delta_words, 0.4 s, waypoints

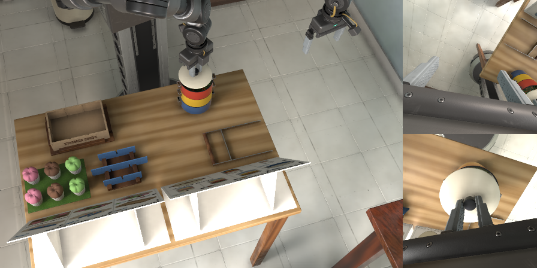R 22 1277 958, 0 100 0, 71 0 70, 22. L 419 1144 977, 0 100 0, -89 0 -46, 110. Base. Camera 1475, 3 87 49, 100 -3 0

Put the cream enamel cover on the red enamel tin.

R right 4 down 25 away 4 tipaway 0 close 22 L right 1 down 1
